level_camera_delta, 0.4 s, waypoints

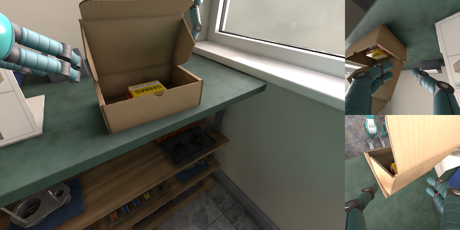R -10 80 428, -40 84 -37, -88 -46 -9, 102, tips 0 -60 146, 12 59 146, -12 59 146. L -194 95 241, 6 65 76, -100 0 8, 40, tips 0 29 146, 12 -28 147, -12 -28 147. Base. Head -27 38. Camera 1033, 0 62 79, 100 0 0

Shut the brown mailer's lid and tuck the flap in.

R501501500500500500501t500500500i500501500m500500500 L484496528500501500499t500500500i500500500m500501500 B500500500
